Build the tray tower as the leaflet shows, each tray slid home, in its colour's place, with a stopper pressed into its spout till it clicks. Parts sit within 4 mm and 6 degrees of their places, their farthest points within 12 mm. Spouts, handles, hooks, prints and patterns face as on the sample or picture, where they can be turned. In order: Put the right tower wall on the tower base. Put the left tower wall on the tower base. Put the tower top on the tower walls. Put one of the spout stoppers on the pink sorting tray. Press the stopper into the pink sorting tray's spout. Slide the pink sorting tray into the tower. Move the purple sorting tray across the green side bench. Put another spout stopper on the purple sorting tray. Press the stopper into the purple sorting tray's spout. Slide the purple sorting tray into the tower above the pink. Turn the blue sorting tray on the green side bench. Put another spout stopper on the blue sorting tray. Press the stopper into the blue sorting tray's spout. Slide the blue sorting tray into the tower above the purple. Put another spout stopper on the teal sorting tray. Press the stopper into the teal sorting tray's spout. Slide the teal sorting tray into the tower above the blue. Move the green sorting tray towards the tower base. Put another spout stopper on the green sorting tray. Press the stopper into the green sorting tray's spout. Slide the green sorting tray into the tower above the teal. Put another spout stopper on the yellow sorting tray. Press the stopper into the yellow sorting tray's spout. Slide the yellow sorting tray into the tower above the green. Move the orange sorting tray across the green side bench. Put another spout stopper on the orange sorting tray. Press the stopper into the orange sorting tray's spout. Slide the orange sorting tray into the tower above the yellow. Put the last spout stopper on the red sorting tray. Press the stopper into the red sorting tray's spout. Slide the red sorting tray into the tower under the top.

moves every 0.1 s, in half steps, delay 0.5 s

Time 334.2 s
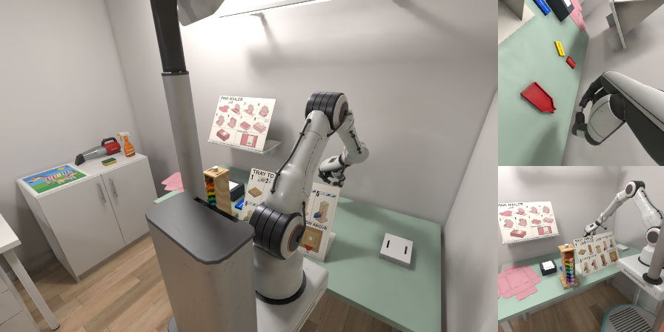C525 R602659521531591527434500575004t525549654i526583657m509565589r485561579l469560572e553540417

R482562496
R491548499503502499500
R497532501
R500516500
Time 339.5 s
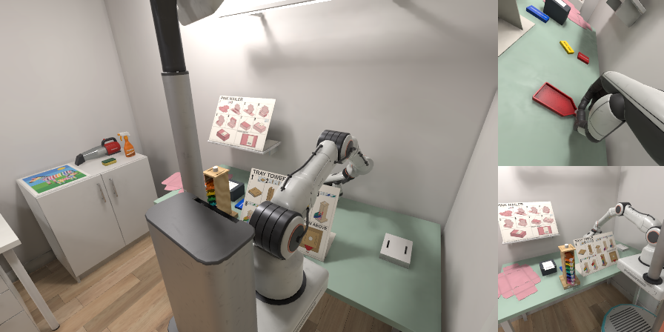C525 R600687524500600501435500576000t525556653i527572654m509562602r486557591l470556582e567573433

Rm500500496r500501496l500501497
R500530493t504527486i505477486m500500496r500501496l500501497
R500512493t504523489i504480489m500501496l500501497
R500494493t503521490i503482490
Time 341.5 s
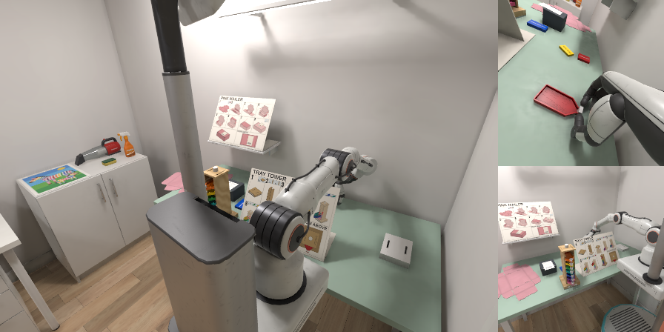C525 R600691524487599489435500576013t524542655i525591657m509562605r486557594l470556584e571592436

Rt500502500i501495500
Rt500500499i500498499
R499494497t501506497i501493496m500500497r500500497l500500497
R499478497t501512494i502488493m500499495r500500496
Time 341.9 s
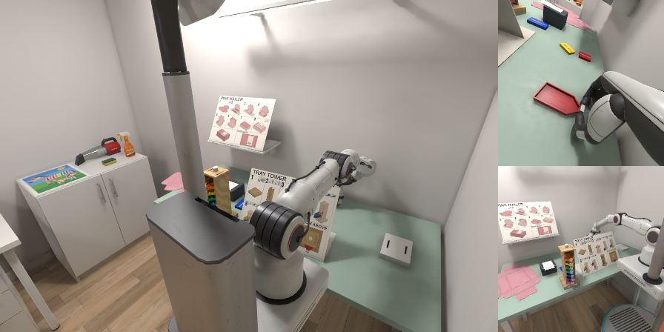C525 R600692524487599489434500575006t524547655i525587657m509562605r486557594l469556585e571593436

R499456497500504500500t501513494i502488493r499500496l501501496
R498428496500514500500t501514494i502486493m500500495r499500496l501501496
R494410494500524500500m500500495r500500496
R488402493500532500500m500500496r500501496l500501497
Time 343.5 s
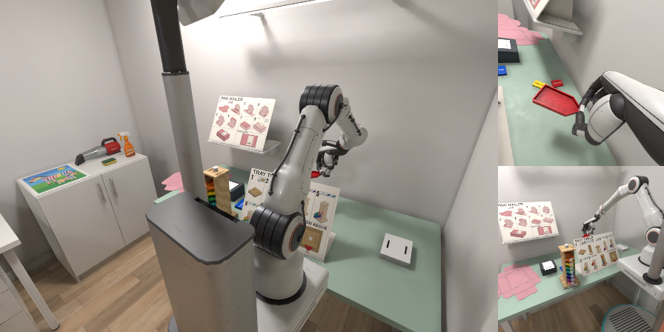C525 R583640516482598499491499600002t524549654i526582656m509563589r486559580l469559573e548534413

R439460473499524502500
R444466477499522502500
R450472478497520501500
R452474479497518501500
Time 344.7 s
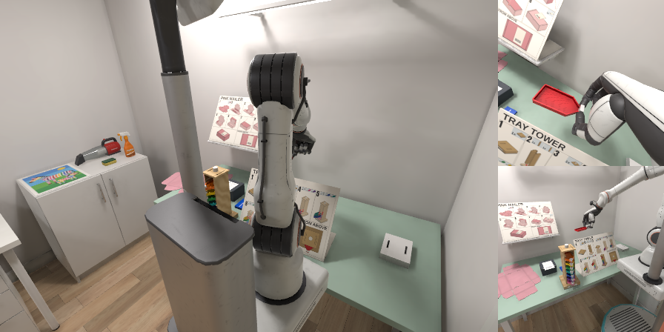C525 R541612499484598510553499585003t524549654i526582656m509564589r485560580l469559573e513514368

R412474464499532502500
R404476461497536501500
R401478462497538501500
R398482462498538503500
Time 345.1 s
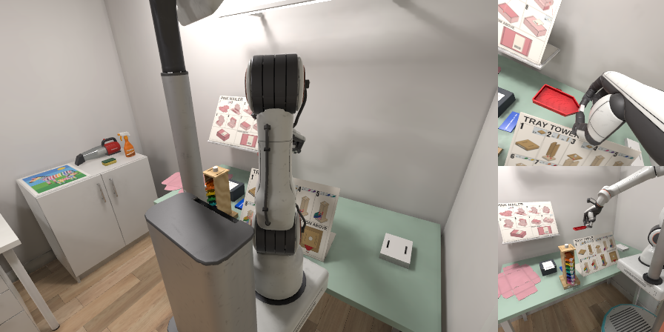C525 R528607494487598514567499574003t524549654i526582656m509564589r485560580l469559573e513515359

R395486460498536503500
R395492460496536502500
R397496461495536504500
R395502460497538505500
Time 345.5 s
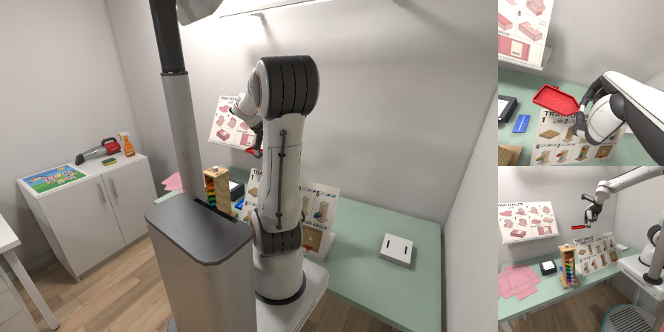C525 R508601486491598518585498553003t524549654i526582656m509564589r485560580l469559573e517515357

R394506458498538503500
R396510459496536502500
R397514461495536504500
R398522462497538505500
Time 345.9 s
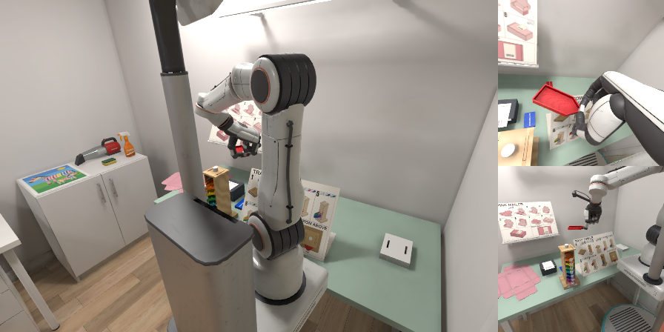C525 R485599478496598521596498527003t524549654i526582656m509564589r485560580l469559573e514514368

R400528461498538503500
R401536462498536503500
R404544466498536503500
R408554470498538503500
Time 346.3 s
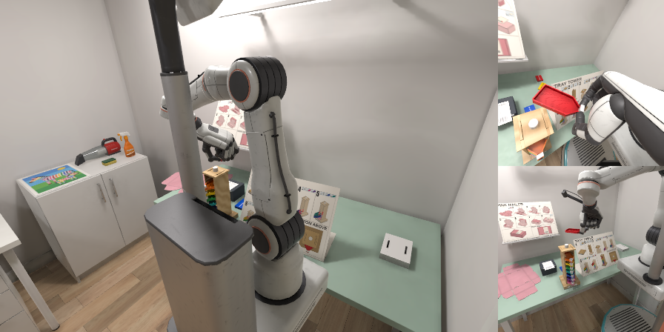C525 R462600470502597522600498498003t524549654i526582656m509564589r485560580l469559573e500516381

R413564474498538503500
R428574483497536505500
R449578494497532505500
R473568505497526505500
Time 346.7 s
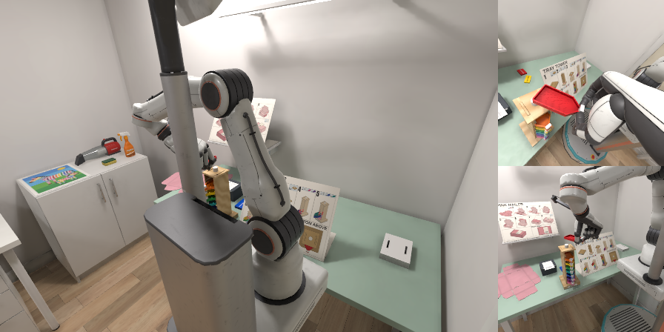C525 R441607462509597522595498470003t524549654i526582656m509564589r485560580l469559573e483523392

R495548516500518504500
R505524515500510504500
R506508506
hold
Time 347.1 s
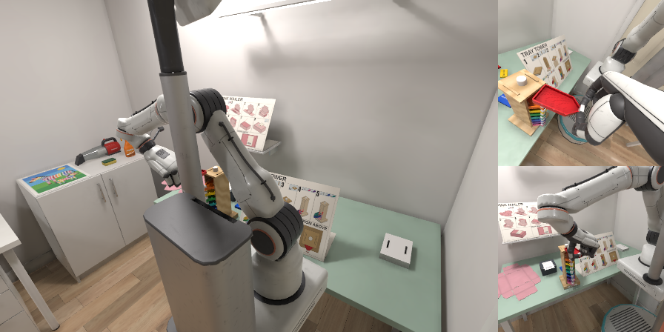C525 R425622458515597519583498445003t524549654i526582656m509564589r485560580l469559573e467535402

hold
R501500498499500502500
hold
R503500502
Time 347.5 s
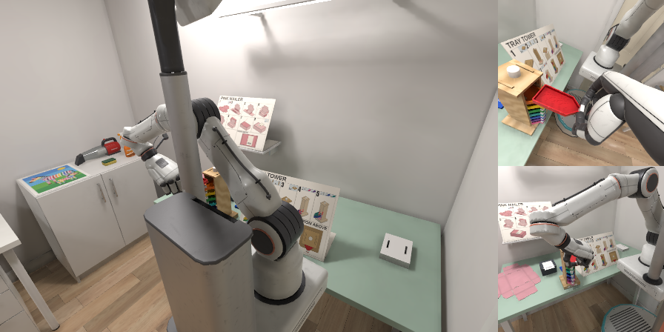C525 R425629461515597517578499437003t524549654i526582656m509564589r485561580l469559573e465538406

R512504507500504500500
R518506513498506499500
R520504517
R518502516
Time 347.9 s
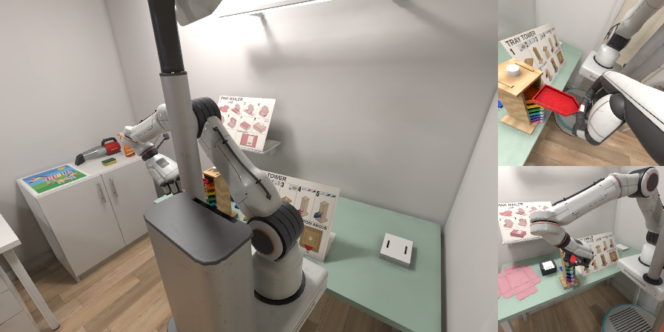C525 R425629461514597517578499437003t524549654i526582656m509564589r485560580l469559573e465538406

R516500512
R513498510
R510498511
R508500510
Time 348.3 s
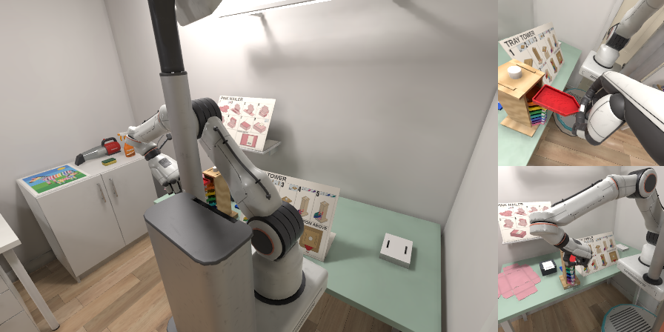C525 R427630463515598516576498435003t524549654i526582656m509564589r485561580l469559573e466539408

R507500504
R504498500
hold
hold
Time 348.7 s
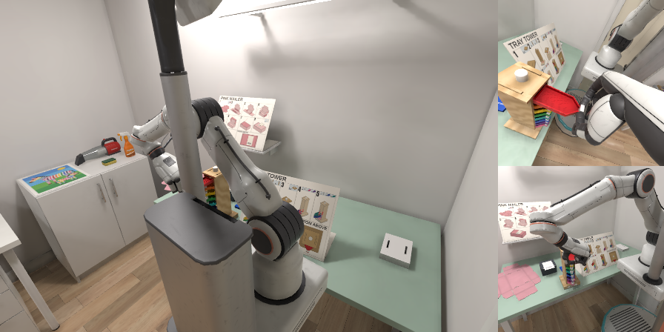C525 R430630466515598516576498435003t524549654i526582656m509564589r485560580l469559573e466539409

hold
hold
R503500499
R506500499
hold
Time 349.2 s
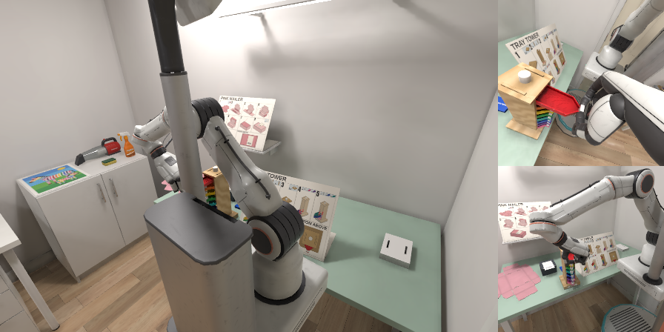C525 R430630467515598516576498435003t524549654i526582656m509564589r485561580l469559573e467539409

R503498499
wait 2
R511498509
R521498523501500498500
R532500536
R537502542
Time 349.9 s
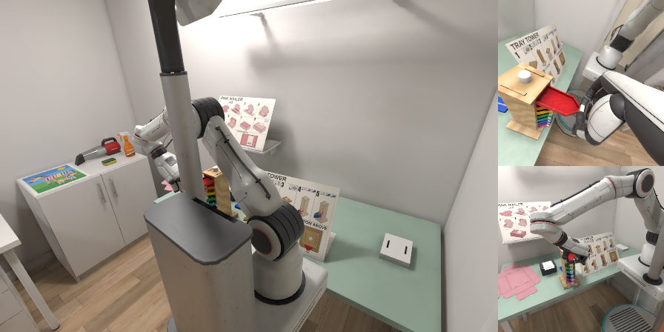C525 R431630467515598516576498435003t524549654i526582656m509564589r485560580l469559573e467539409

R537500542
R529500532
R521502523
R518502516t502512495i502487493r500501499
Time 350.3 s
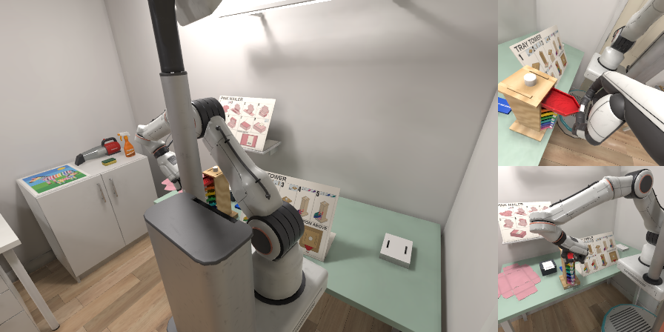C525 R434630471516597516576498435003t524549654i526582656m509564589r485561580l469559573e468539411

R511500509t501506498i501494497
R505500503t500499500i500501500r500499500
Rr500499500
Rt500498500i500502500
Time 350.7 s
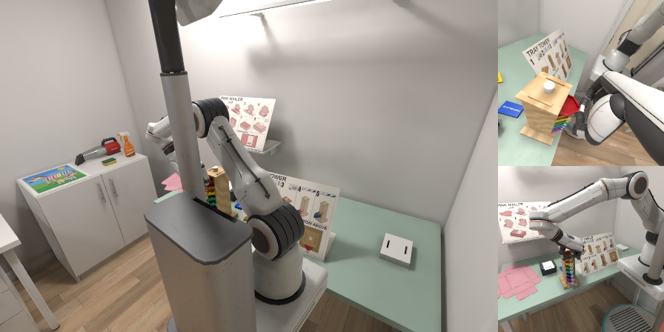C525 R441631479516597516576498435003t524549654i526582656m509564589r485561580l469559573e470540415

R503498499t500498500i500502500
Rt500496500i499503500
Rt500495500i499505500m500498507r500498506l501498505
Rt500498501m500497510r500498505l500498504
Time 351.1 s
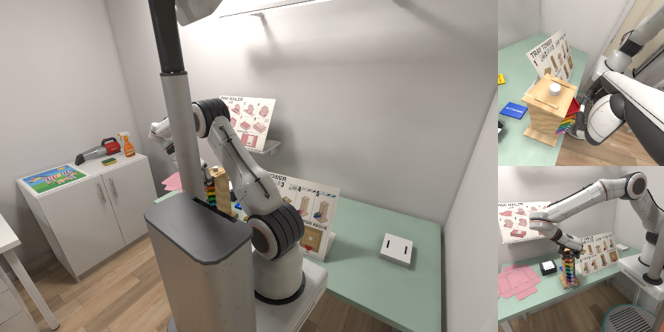C525 R442631481516597516576498435005t524548654i525584657m509564589r486560580l469559572e470540415

Rm500498511r500498510l501498508
Rm500500508
R491496487m500500503r500500506l501499506
R479494470m500500503r500500503
R470486458t499494500i499506500r500500502
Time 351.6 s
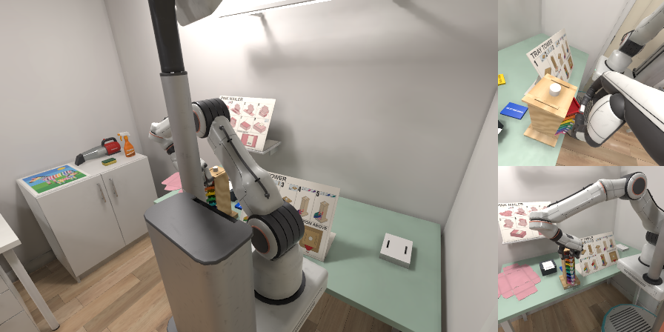C525 R442631481516597516576498435012t524543654i525589657m509563594r486558583l469557575e470540415

R466476453t499488500i499511500
R463462451t499489501i499510501
R463448451
R468452457
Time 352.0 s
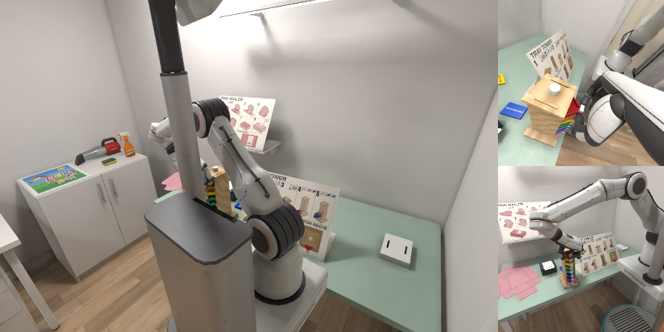C525 R441631480516597516576498435011t524543655i524590657m509562603r486557592l470556582e470540415

R477464469
R487480483500502500500t500500501
hold
R503500499
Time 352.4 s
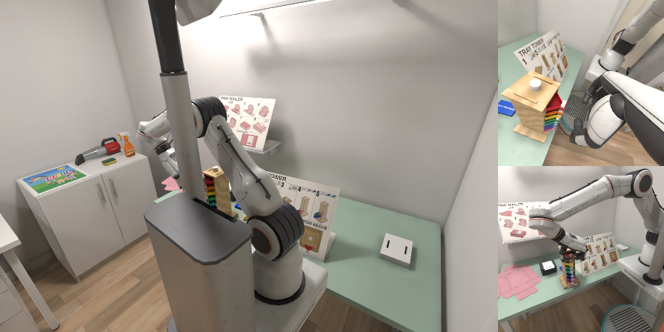C525 R432624469516597517576498436028t523532656i523601657m509561605r486557593l470555584e468537408

hold
hold
hold
hold
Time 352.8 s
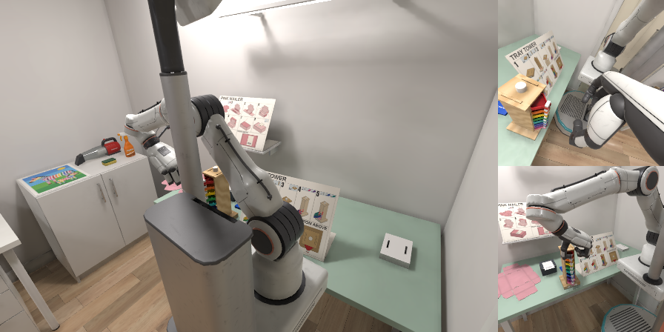C525 R428618463516597517576499435029t523531656i523602658m509561605r486557593l470555584e467536406

hold
hold
hold
hold
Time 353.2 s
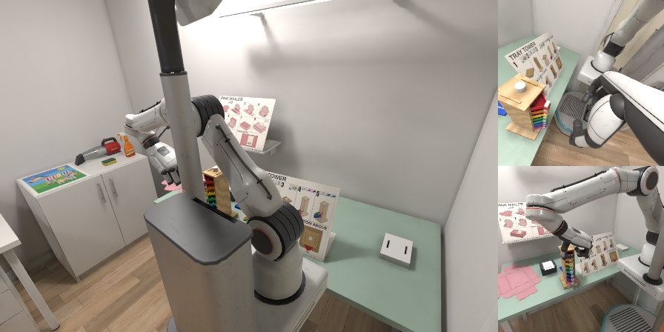C525 R428618463516597516576498435029t523531657i523602658m509561605r486557593l470555584e467536406

hold
hold
hold
hold
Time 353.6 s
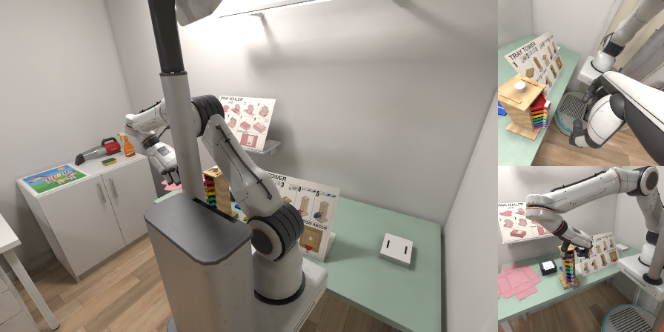C525 R428618463516597516576498435029t523531657i523602658m509561605r486557593l470555584e467536406

hold
hold
hold
hold
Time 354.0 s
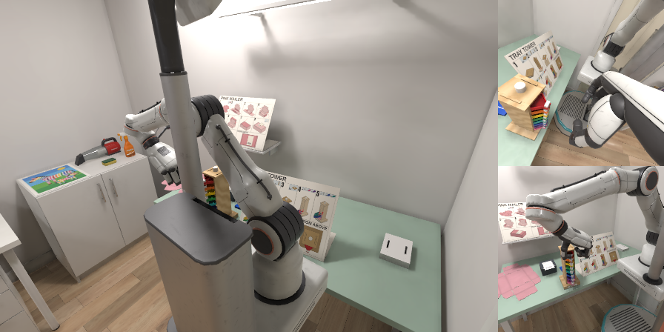C525 R428618463516597516576498435029t523531657i523602658m509561605r486557593l470555584e467536406

done
